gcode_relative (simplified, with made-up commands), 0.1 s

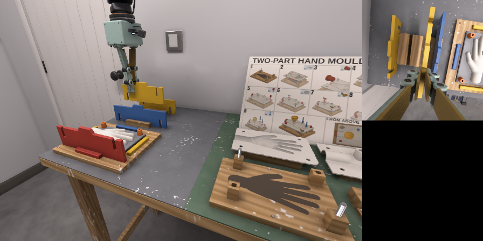R 907 145 155, 0 0 -100, -78 62 0, 9. Camera 164 131 308, 88 -24 -41, -27 -96 -2

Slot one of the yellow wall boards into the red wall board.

G91 G1 X-6.0 Y0.6 Z4.7 A0.0 B0.0 C0.0 S0.2
